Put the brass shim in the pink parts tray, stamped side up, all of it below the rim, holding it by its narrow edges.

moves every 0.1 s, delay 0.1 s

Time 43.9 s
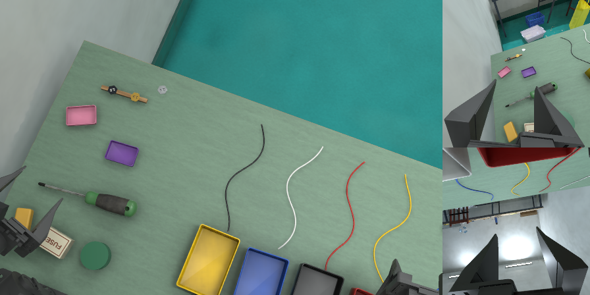C576 R582714254529539587406494534075 L429705290543557570571526435075

hold
L501500500500501501500
L502500501501503502497
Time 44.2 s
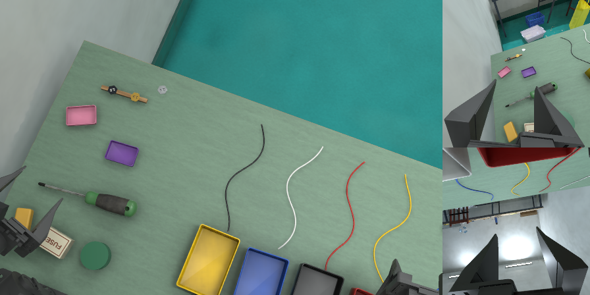C576 R582714254529539587406494534075 L429705290543557570571526434075

L505500503502506504500
L507501506504510507497
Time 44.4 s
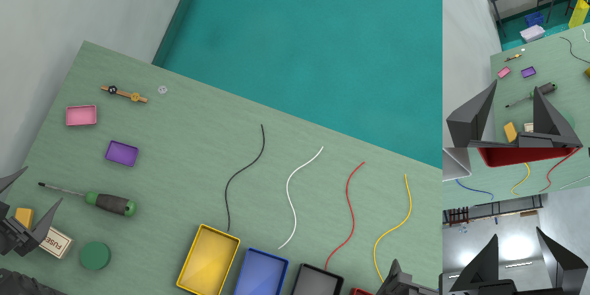C576 R582714254529539587406494534075 L430705290544557569569527433072

L510500509506515511500
L512500512508519514495
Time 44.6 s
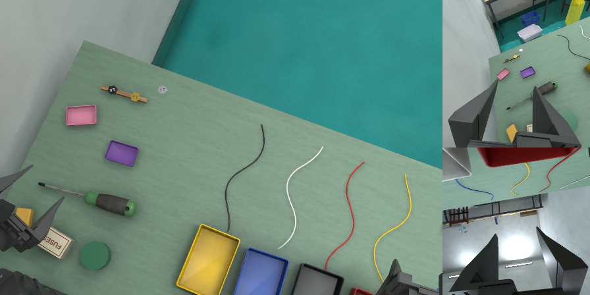C576 R582714254529539587406494534075 L431705291546558567563531429069

L515501516510524517500
L517502519513528520494
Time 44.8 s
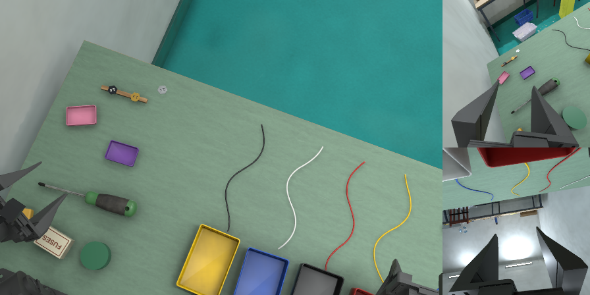C576 R582714254529539587406494534075 L433705293550559564552539424064

L519504523516534522500
L521506528519538524495
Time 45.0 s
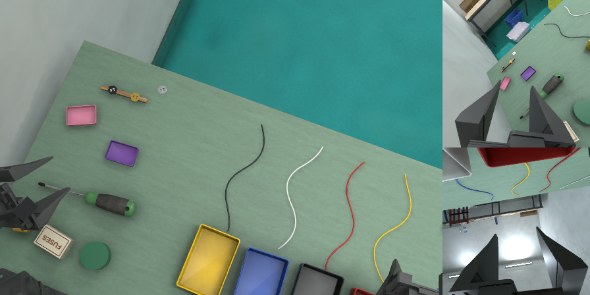C576 R582714254529539587406494534075 L437706295554560559533550420058

L521509531520540524500
L522511532521541524494
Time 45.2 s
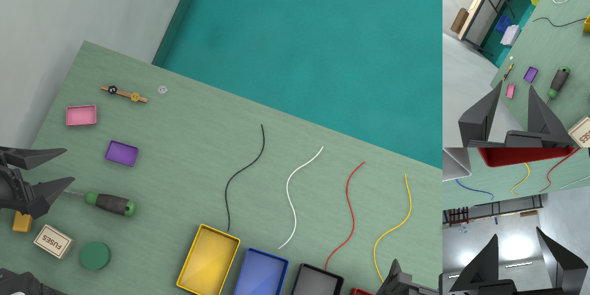C576 R582714254529539587406494534075 L440706300559561553506562422053

L521513532522543522500
L521513532524543520494
